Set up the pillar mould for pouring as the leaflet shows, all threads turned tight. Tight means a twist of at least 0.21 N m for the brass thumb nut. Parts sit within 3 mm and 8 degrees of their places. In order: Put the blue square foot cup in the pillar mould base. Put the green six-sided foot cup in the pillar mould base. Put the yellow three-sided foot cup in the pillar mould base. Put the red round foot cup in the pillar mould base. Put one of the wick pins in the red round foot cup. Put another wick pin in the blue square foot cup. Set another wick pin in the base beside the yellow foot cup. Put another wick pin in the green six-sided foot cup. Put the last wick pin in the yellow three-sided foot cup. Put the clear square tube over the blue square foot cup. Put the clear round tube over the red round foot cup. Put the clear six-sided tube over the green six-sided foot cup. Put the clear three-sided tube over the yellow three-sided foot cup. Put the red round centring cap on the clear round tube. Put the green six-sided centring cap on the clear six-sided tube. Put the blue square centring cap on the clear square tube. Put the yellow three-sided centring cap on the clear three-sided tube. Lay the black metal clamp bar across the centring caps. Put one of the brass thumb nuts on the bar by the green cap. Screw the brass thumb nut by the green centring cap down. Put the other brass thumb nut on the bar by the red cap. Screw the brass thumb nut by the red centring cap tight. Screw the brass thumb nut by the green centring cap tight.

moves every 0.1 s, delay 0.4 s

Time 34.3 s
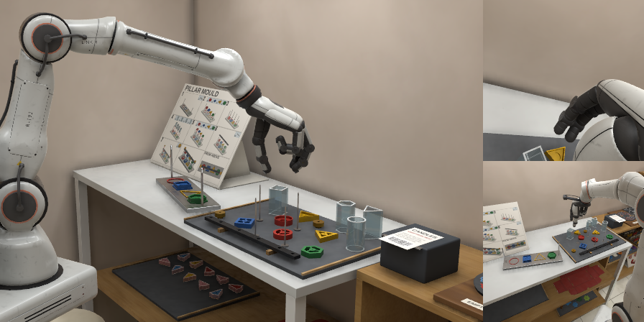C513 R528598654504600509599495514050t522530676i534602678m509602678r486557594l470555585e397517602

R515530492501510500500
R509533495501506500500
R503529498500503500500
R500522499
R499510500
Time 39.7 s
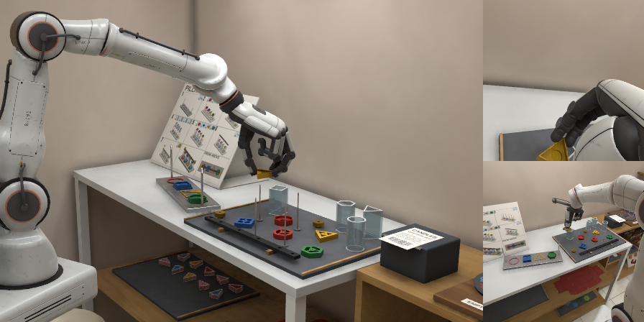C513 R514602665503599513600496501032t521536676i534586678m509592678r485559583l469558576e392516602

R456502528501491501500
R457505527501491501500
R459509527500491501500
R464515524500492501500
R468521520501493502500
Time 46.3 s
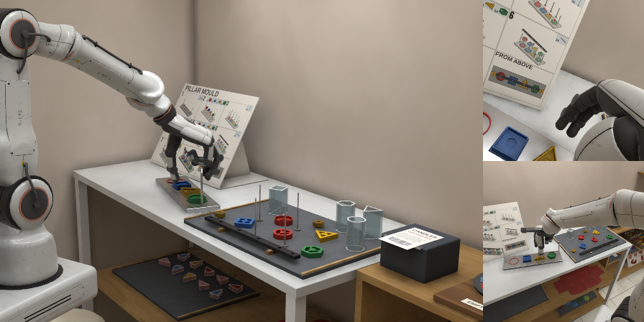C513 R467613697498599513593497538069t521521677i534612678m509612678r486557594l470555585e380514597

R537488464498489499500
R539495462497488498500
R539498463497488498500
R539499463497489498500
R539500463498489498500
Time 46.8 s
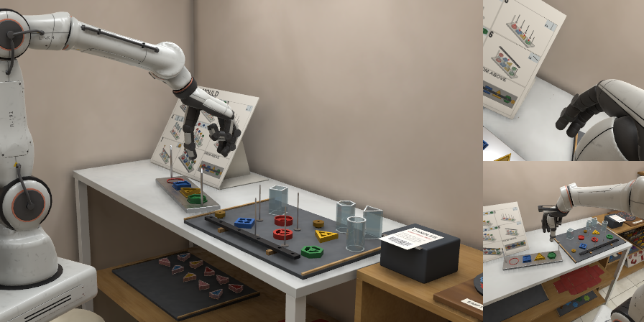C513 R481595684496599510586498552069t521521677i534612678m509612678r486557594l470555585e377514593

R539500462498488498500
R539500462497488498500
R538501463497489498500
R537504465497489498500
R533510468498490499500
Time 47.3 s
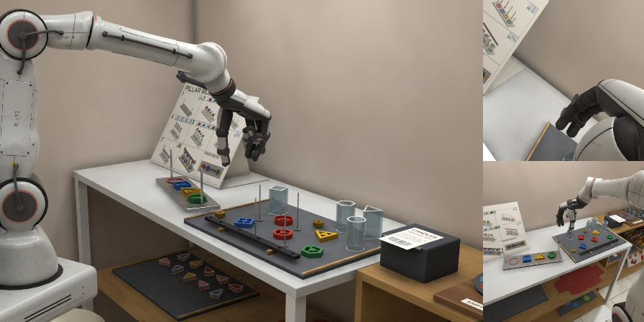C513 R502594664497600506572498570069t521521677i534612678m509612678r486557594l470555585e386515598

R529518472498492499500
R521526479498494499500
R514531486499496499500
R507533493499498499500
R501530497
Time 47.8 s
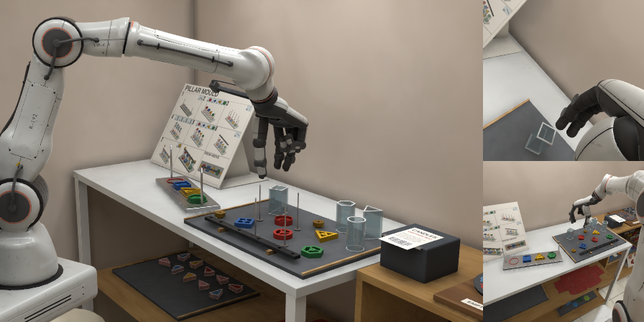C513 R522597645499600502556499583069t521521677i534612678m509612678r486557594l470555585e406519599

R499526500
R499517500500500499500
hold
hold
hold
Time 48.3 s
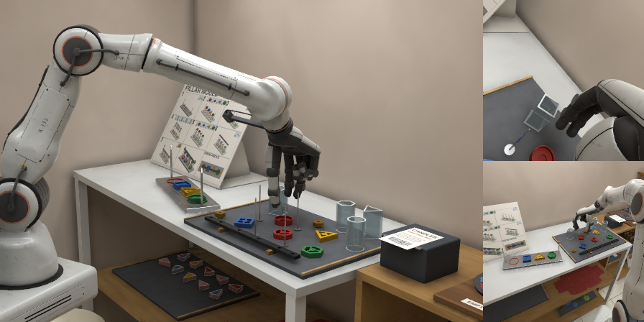C513 R527614639499600500551500586069t521521677i534612678m509612678r486557594l470555585e416523599

hold
hold
hold
R498499501
hold
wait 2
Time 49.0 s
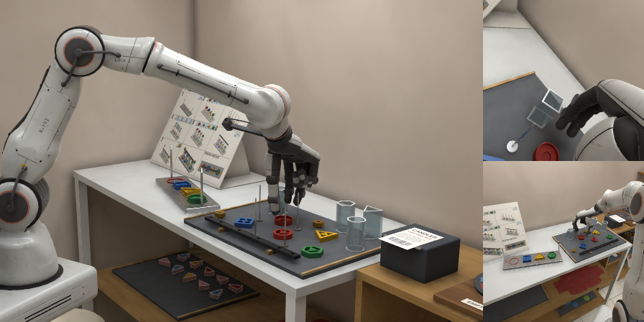C513 R528617639500600500551500586069t521521677i534612678m509612678r486557594l470555585e417523599

R499510500t500505500i500495500m500495500
R499520500
R499521500t500505500i500494500
R499515500t500505500i500494500m500496500
R499508500i500494500m500496500
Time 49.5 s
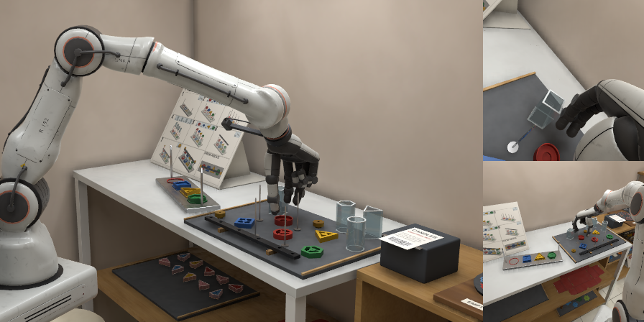C513 R527617640500600500551500586069t521521677i534611678m509612678r486557594l470555585e417523599

Rt500504500i500494500m500496500
Rt500505500i500494500m500496500
Rt500505500i500494500m500496501
Rt500505500i500494500m500496501
Rt500505500i500494500m500495500
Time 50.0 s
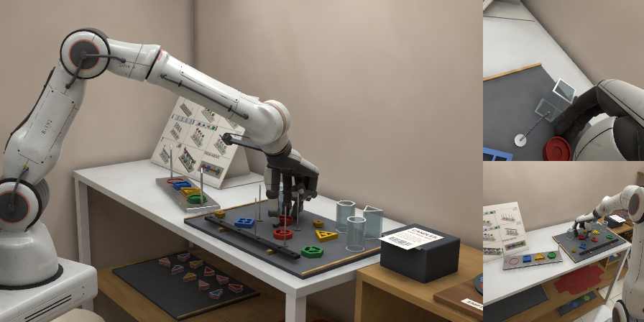C513 R527626640500600500551500586053t521529677i534602678m508604678r486557594l470555585e419524599

Rt500501500i500499500m500494500
Rm500494499
Rm500494499
R499498500t501507499i499495499m500499499r500500499l500500499
R499496500t501509498r500500496l500501497
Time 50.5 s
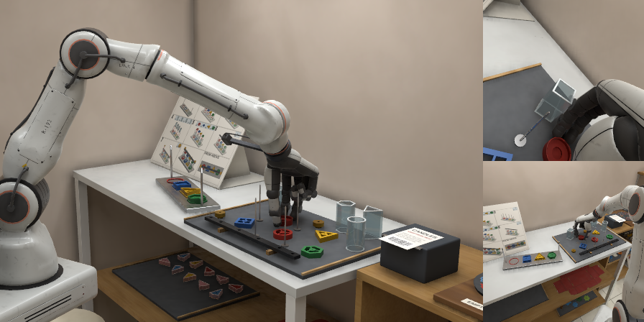C513 R527626640500600500551500586041t521534677i534594679m508597678r486557594l470555585e419524599

R499486500t500508498l501500496
R499475500r500500496l501501496
R498463501t500505499r500501496l500501497
R496454503
R490453510t501506499m500498499r499501497l500501498
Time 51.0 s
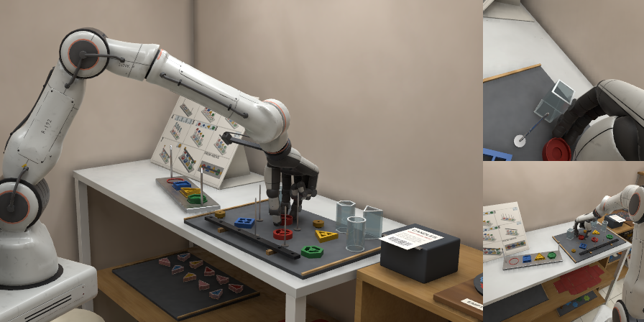C513 R527625640500600500551500586039t521535677i534594678m508595678r486557591l470556583e419524599

R484456518t501507499m500497499r499501497l500501498
R477467527t501508499i499495499l500501498
R471477534r500501497l501500498
R467489538r500501498l501500498
R466495539
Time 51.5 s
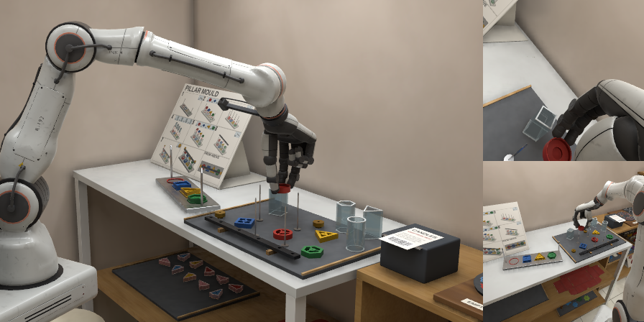C513 R524603643500600500551500586039t521535677i534594678m508595678r486558586l469557578e412521599

R466499540
R467499538
R466499539
R467499538
R467500538
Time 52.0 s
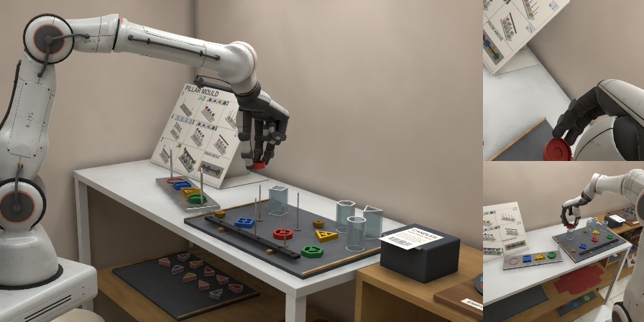C513 R508595662500600499551500586038t521535677i534594679m508595678r486559583l469558575e399517601

R467499538
R467499539
R467499538
R467500538
R467500538
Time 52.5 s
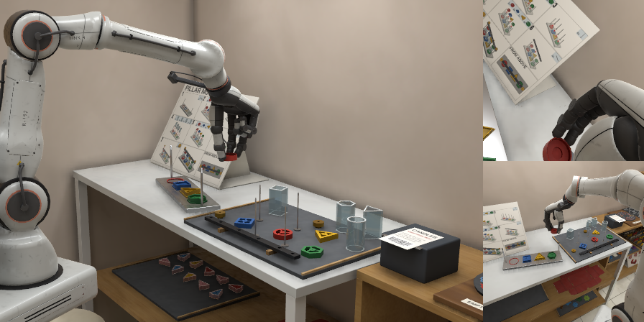C513 R490595684500600499551501586038t521535677i534594679m508595678r486559583l469558575e390515601

R467500538
R467500538501500500500
R468503537
R470508535
R473515531
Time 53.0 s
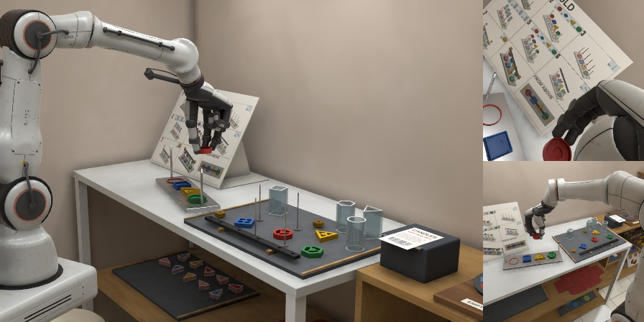C513 R472595705500600499551501586038t521535677i534594679m508595678r486559583l469558575e387515603

R477521526
R482527520
R486531515
R491533509
R495533505
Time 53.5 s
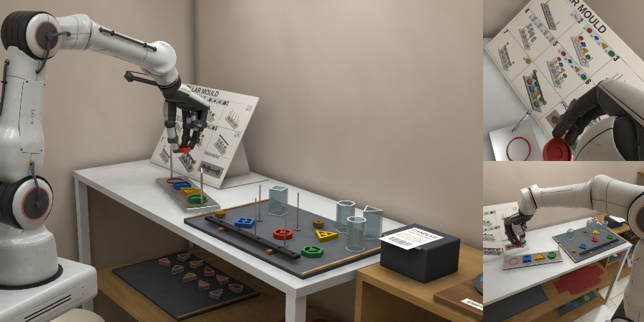C513 R456601725500600499552501586038t521535677i534594679m508595678r486559583l469558575e388516609

R498528501
R500520500
R500510499
hold
hold
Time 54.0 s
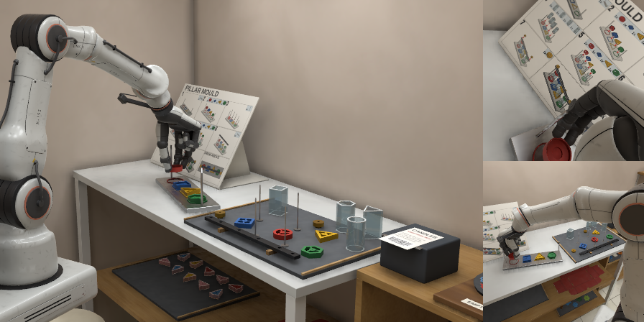C513 R451618732500600499551501586038t521535677i534594679m508595678r486559583l469558575e390518616

hold
hold
hold
R501499498
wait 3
R500501499501500498500
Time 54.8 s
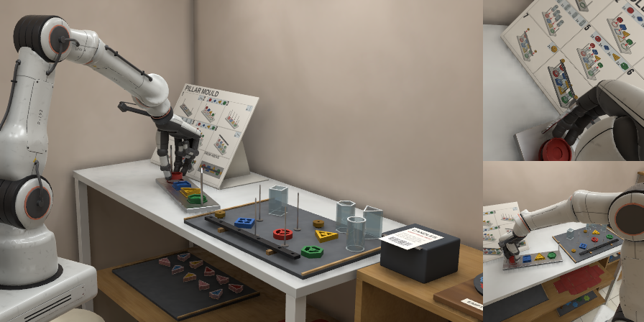C513 R451622732500600500551500586038t521535677i534594679m508595678r486559583l469558575e391518618

R500503500503500496500
R500504500
R500503499
R499503498
hold
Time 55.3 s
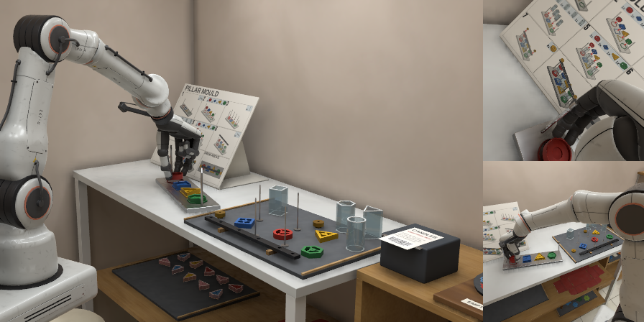C513 R451622731501600500552499586038t521535677i534594679m508595678r486559583l469558575e391518617

R499500498499500501500
R500500499498500502500
R501501500498500503500
R501501500499500503500
hold
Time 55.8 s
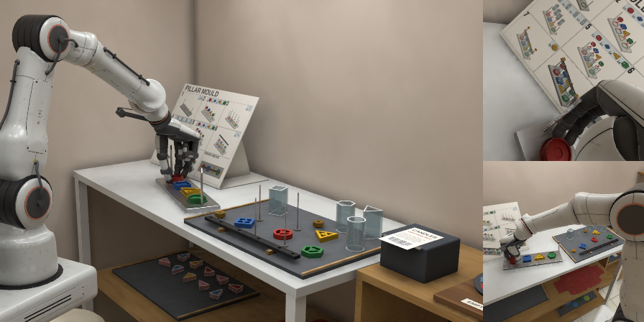C513 R451624732504600502551496586038t521535677i534594679m508595678r486559583l469558575e391518617

R501501499
hold
hold
hold
R500499499t501503500i500497500m500499500
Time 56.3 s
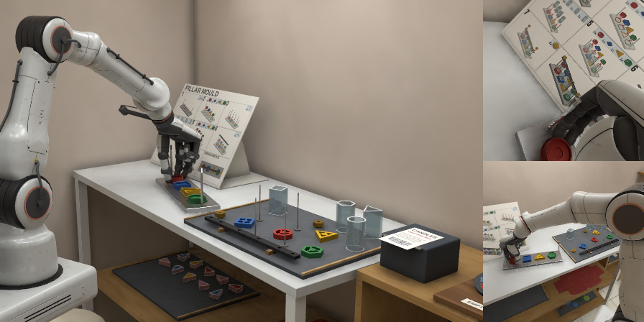C513 R451625732500600500551500586038t521535677i534594679m508595678r486559583l469558575e392519619

R500498499t500499500i500499500m500499500
Ri500501500m500501500
R500497499t500499500i500502500m500502500
R500496499t500499500i500503500m500503500
R500493499t500497500i500503500m500503500
R500485499t500494500i500510500m500507500r500499503l500499502
R500474499t500496500i500508500r500497505
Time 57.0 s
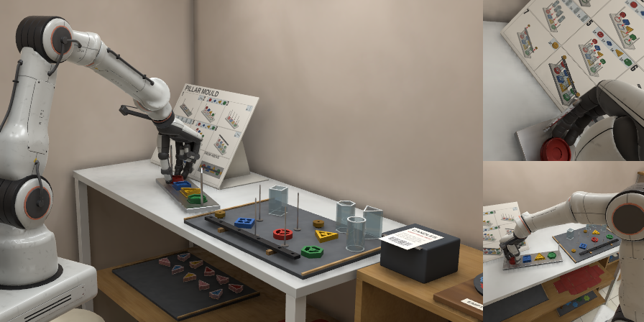C513 R451625732500600500551500586041t521533677i534594679m508596678r486559583l469558575e392519619

R500464499i500505499r500497505l501497505
R500460499t501500500r500498504l501497505
R500466500r500500503l501498504
R500476499r500500503l501500503
R499489499
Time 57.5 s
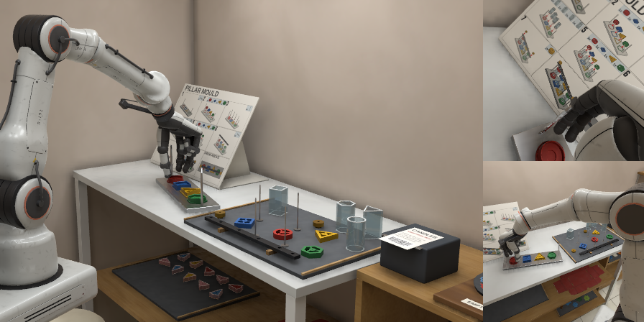C513 R452618732500600500551500586054t521528677i534604679m509603678r486558586l469557577e391518617

Rr500501502l500501502
Rr500501502
R500499499
Rl500500501
Rt500495501i499507502m500494497
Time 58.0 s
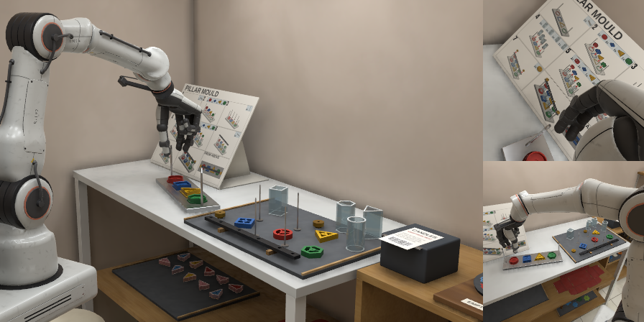C513 R451603732500600500552500586055t521528677i534604678m509604678r486556592l470555583e389517613

Rt500482502i496519503m499476482
Rt500469501i492533501m499459453
Rt500466498i491530498m500467441
Rt500474496i492524495m501484450
Rt500485497m501497479
Rm501499492
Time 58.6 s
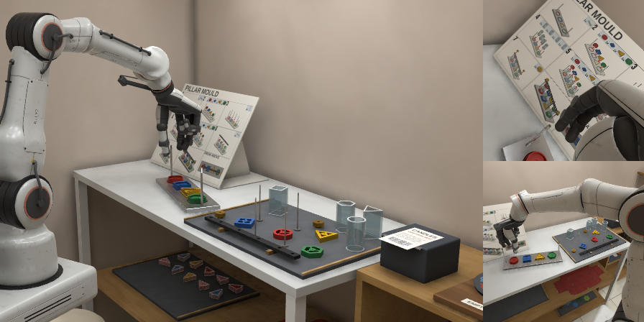C513 R451603732500600500551500586058t521526678i533609679m508600676r486557593l469555585e389517613

Rm501500496
R500498499t500505502i499498501m500501496
R503490495500501500500t500510502i499492502
R507482489500502500500t500515501i499489501
R515482477501505500500t500512500i500487501
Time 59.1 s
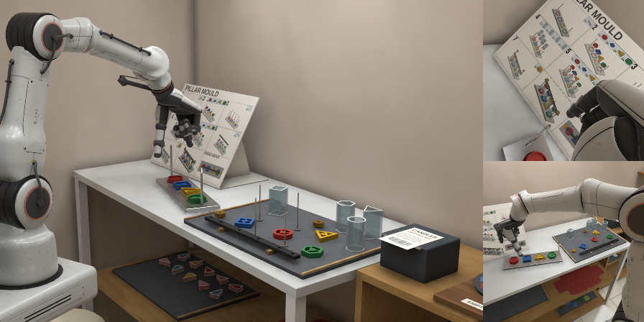C513 R451603732500600500551500586100t521484675i522648676m508561610r486557593l469555585e389517613

R524487466501507499500t500510500i500488500
R528491460500508499500t500511500i500488500
R529494458500509499500t500512500i500488500
R529498458500509499500t500511500i500488500
R529499457500509499500t500510500i500488499
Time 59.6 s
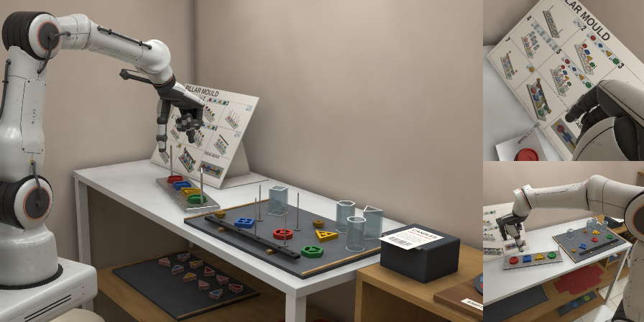C513 R454599728500600500553500585082t521497677i521638678m509562606r486557593l469555585e388516609

R529499458500509499500t500509498i500488492
R529499458500509498500t500509493i501488484
R529500458499509498500t500509486i502488481
R529500458499509498500t501508484i502490487
R529500458500509499500t500503492i502490494
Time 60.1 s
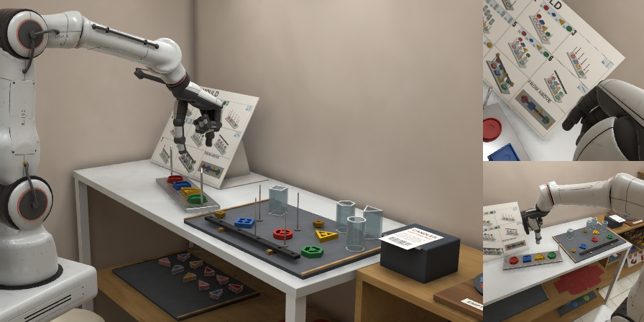C513 R469595707501600502566498575055t521514677i521619678m508562606r486557593l469555585e383515600

R530500457500509499500t501505491i501493499
R529500459499508498500t502510494
R529500459499509498500t500501499i500499499
R529500458500509498500t500501500i500497498m500500498r500501498l501501498
R528501460500508499500t500500499i500499500m501500500r500500501l501500500
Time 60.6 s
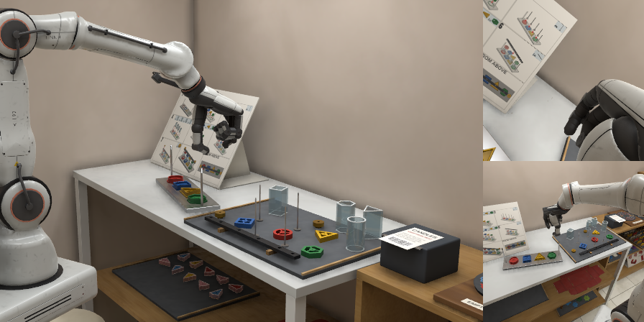C513 R486595682504600503579495561029t522529661i524597657m508562606r486557593l469555585e379514595

R527504462499508499500t502507497m500500501r500500501
R526506464499508498500t501502498i500498500m500500501r500500501
R522511468500507498500t501503498i501496498m500500497r500501497l500501498
R518516473500506499500t500501500i500499500m500501500r499500500l500501500
R511519483499504499500t500503500i500499500m500501500r499500500l500500499
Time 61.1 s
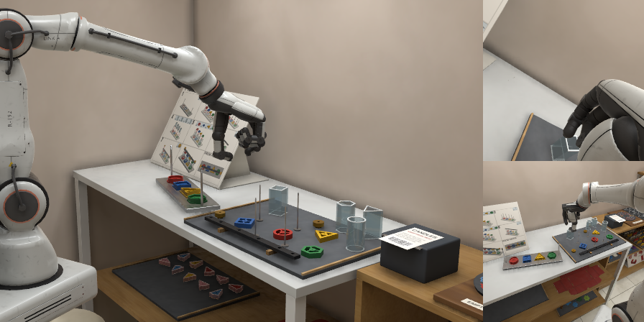C513 R502596659506600504587493548022t523534657i524592656m509562604r486557593l470556584e379514595

R505517493499502499500i499502501m500500502r500500502l500499501
R501511498t500502500
hold
hold
hold
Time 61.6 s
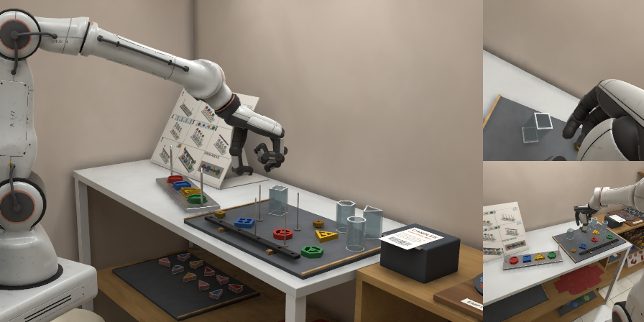C513 R513602644507600504592492538016t524539654i525591656m509562604r485557593l470556584e384515597

hold
hold
R499500501
hold
hold
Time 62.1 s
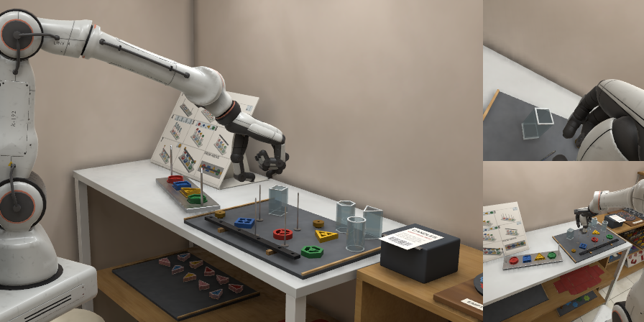C513 R513605643508600503593492537015t524541655i524592656m509562605r486557594l470555584e385515597

hold
R500509500t500505500i501495500
R500518500
R499520500i501495500
R499514500t500502500i500495500
R499507500t500502500i500495500
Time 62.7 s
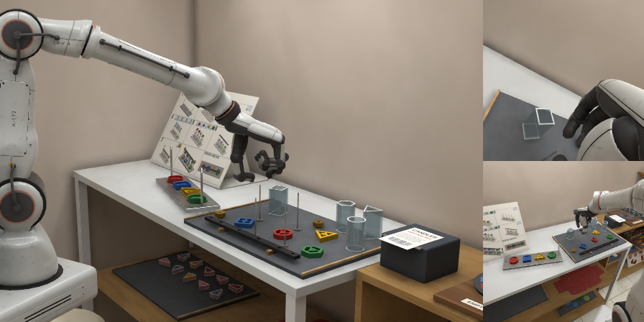C513 R513606644508600503592491537015t524541655i524592656m509562605r486557594l470555584e385515597

Rt500502500i500495500
Rt500503500i501495500
Rt500504500i501495500
Rt500504500i501495500
Rt500504500i500495500
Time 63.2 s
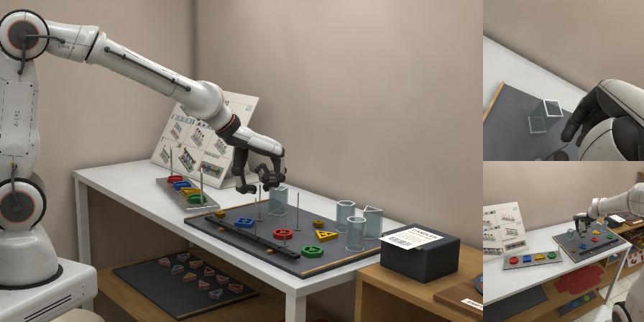C513 R513613644508600503592492537006t524546655i525584657m509562605r486557594l470555584e387515598

Rt500504500i500495500
Rt500504500
Rt500504500
Rt500501499i500498499
R500500499t501502498i501496497m500500497r500500497l501501498
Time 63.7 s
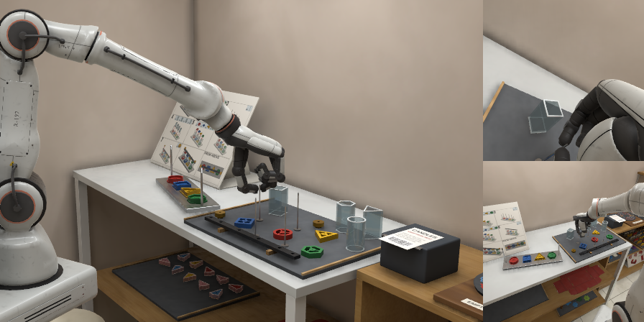C513 R513613644508600503592492537000t524552655i526577657m509562605r486557594l470555584e387515598

R500498500i501495497m500499495r500500496l501501496
R498489502t501504499r500500496
R495479506500499500500t500504499m500500495r500500496l501501496
R488474516500496500500m500500495r500500496l501501497
R480476528500494500500r500500496l500501497
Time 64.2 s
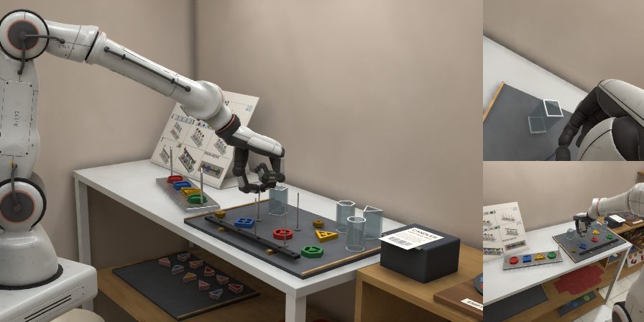C513 R513614644508600503593492537000t525554654i527574657m509562603r486557592l470556583e387515598

R474482537500492500500m500500496r500501496l500501497
R471490540500491500500
R470495541500491501500m500501497r500501497l500501497
R470498541501491501500
R470500542501491501500m500502498r499502498
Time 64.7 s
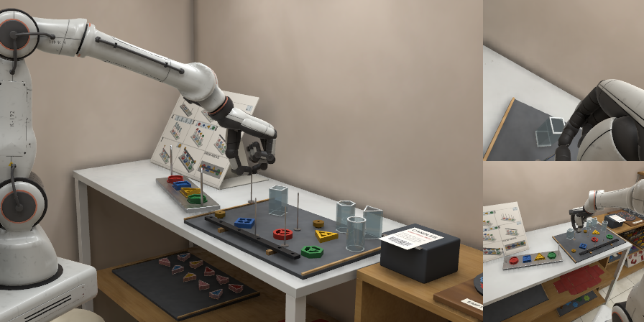C513 R507603653508600503590491543000t524554655i527574656m509561596r486557586l470557577e382514596

R470500542501491501500
R470500541501491501500
R470500542501491501500
R470500542501491500500
R470500542501490500500
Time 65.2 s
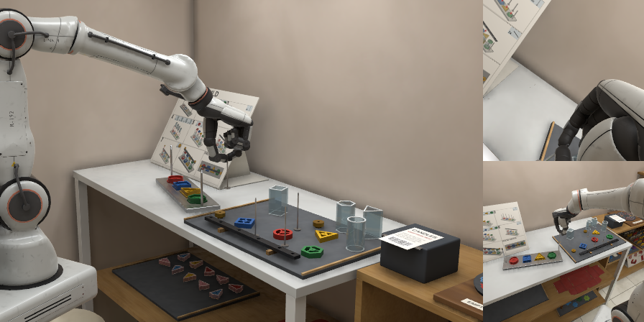C513 R491601675508600504582492557000t524554655i527574656m510563592r486559582l469558574e379514595

R470500542501490501500
R471501541501491501500
R471501540501491501500
R471501540502491501500
R472502539502492501500
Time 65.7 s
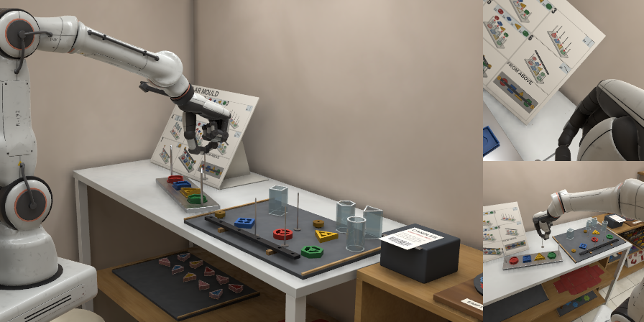C513 R475601698507600505571492570000t524554655i527574656m510564592r486560582l469558574e380514597

R474504537501492501500
R477508533501492501500
R479512529501493500500
R486514518501496500500
R494514508
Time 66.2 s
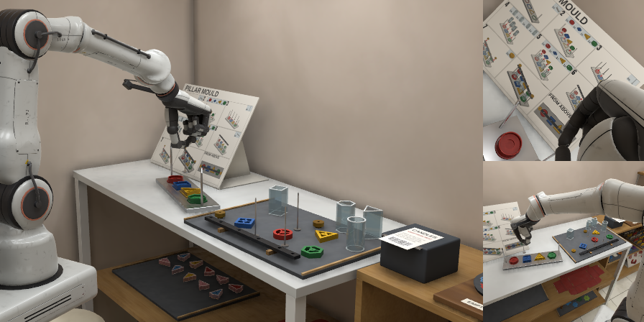C513 R460602720506600506559492580000t524554655i527574656m510564592r486560582l469558574e384515603

R499510502
hold
hold
hold
hold
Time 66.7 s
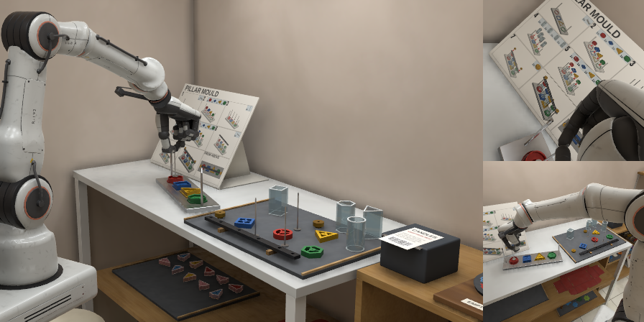C513 R452609731505600506552493585000t524554655i527574656m510564592r486560582l469558574e388516611

hold
hold
R500499498
hold
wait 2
R503501501499500504500
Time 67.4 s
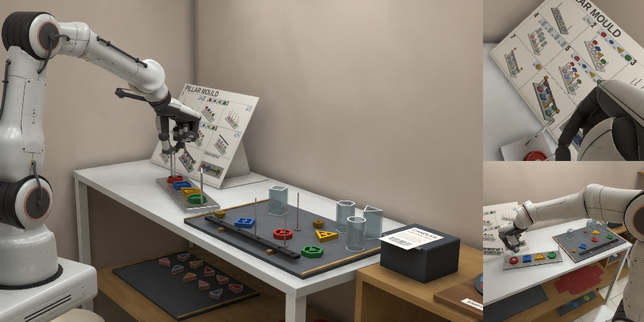C513 R452609731505600507552492585000t524554655i527574656m510564592r486560582l469558574e388516611

R506502502497500508500
R508502504496500509500
R507501504497500508500t501504498i500497499r500501499
R505502501498500505500
R502503499
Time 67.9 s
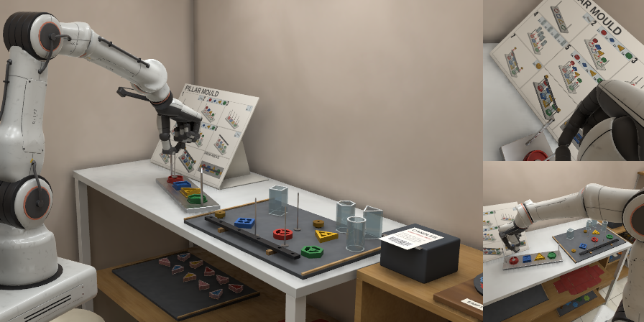C513 R453609731501600505552495585000t524554655i527574656m510564592r486560582l469558574e388517612

R500502500
R500501500501500499500
R498500498503500495500
R494500495505500491500
R492500494505500490500
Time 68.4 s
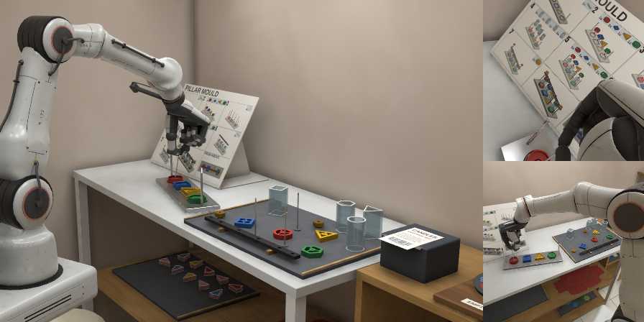C513 R455611733491600501552504585000t524554654i526574657m510564592r486560582l469558574e393519618

R492501495504500492500
R495502497503500496500
R498502498
hold
hold
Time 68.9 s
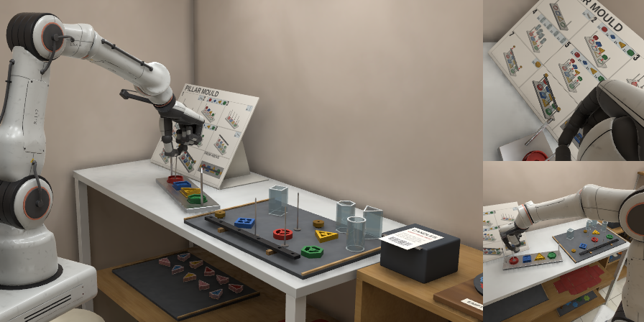C513 R454611732502600507552494585000t525555654i526574657m510564592r486560582l469558574e389517613

R500497498
R499493498
R499493498502500499500
R500495499503500499500
R500498498503500499500
R499499498503500499500
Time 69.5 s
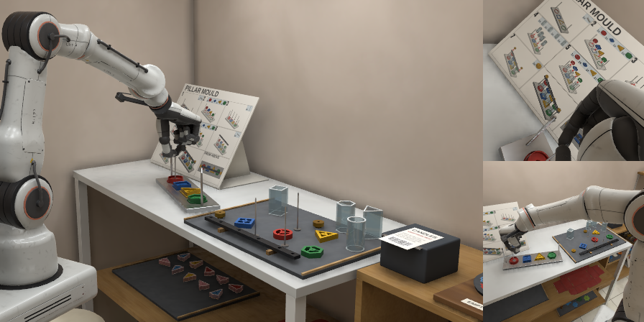C513 R453611731505599509552490585000t525555654i526574657m510564592r486560582l469558574e388516611

hold
hold
hold
R503500501498500504500
R506501503495500508500
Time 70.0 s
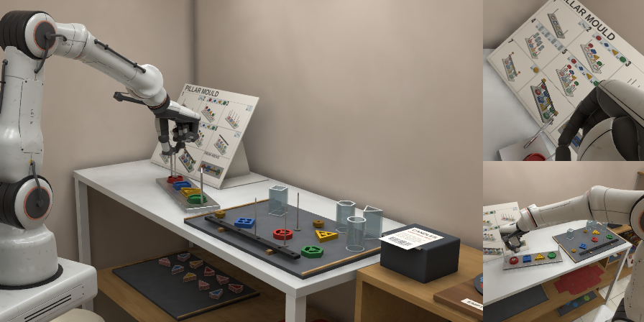C513 R453609731507599513552485584000t525555654i526574657m510564592r486560582l469558574e386516608

R508502504494500509500
R507502504494500509500
R504502502
R501503500
R500502499
